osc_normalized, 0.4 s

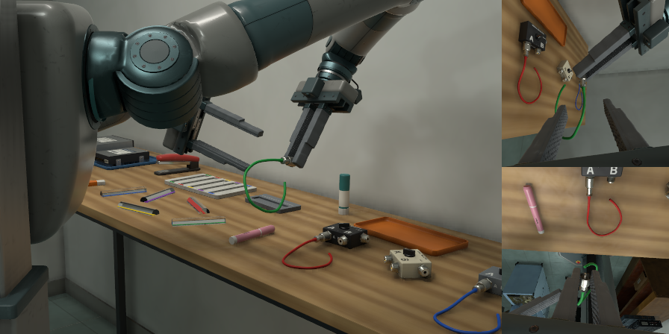R 446 -447 968, -41 42 -81, -79 -61 8, 17. L 426 -360 992, -39 -85 -34, -12 -33 94, 60. Camera -847 -363 1218, 98 0 -20, 0 -100 0

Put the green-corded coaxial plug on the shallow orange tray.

[0.081, -0.282, 0.003, -0.039, 0.006, -0.443, 1.00, 0.015, 0.031, 0.013, 0.000, 0.000, 0.000, 0.06]
